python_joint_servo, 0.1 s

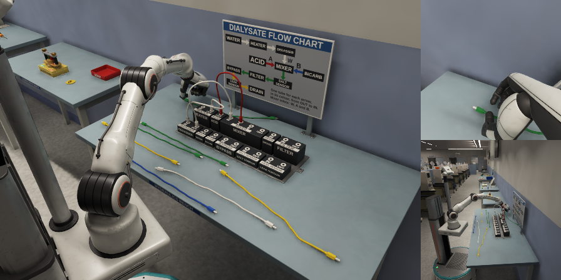R joints -42 53 57 -15 36 33, 687 604 37, -11 33 -94, 98 19 -5, 9, tips 24 45 155, 25 89 156, 9 61 105, -14 57 94, -30 55 85. Torso joints 455. Base. Camera -60 -737 836, 44 69 -57, 82 -57 -5
arm.servo_j([-0.731, 0.931, 0.986, -0.267, 0.631, 0.574])
arm.gripper.move(0.009)
arm.move_thumb(0.024, 0.045, 0.155)
arm.move_index(0.025, 0.089, 0.156)
arm.move_middle(0.009, 0.061, 0.105)
arm.move_ring(-0.014, 0.057, 0.094)
arm.move_little(-0.030, 0.055, 0.085)
torso.move(0.455)
base.move(0.000, 0.000, 0.000)

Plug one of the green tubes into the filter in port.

arm.servo_j([-0.731, 0.935, 0.993, -0.265, 0.619, 0.579])
arm.move_index(0.025, 0.089, 0.157)
arm.move_ring(-0.014, 0.058, 0.093)
arm.move_little(-0.030, 0.055, 0.084)
